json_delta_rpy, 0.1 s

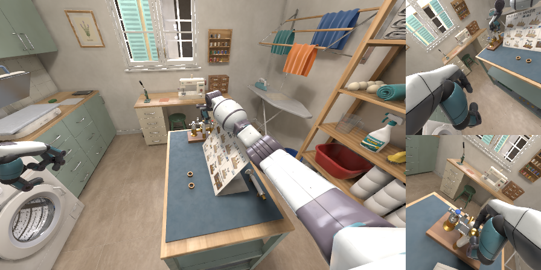R 982 -191 187, -1 0 -100, 100 7 -1, 9, tips 24 36 132, 27 77 134, 9 54 88. L 483 421 343, -1 0 -100, -95 30 1, 17, tips 24 -32 133, 25 -85 135, 8 -54 93. Base. Camera 124 -17 707, 79 -15 -59, -18 -98 0

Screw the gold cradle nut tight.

{"right": {"position": {"x": -0.7, "y": -0.1, "z": 0.2}, "rotation": {"roll": -0.1, "pitch": -0.2, "yaw": -8.7}, "grip": 0.00, "middle": {"middle_x": 0.0, "middle_y": 0.2, "middle_z": -1.0}}, "left": {"grip": 0.15}}
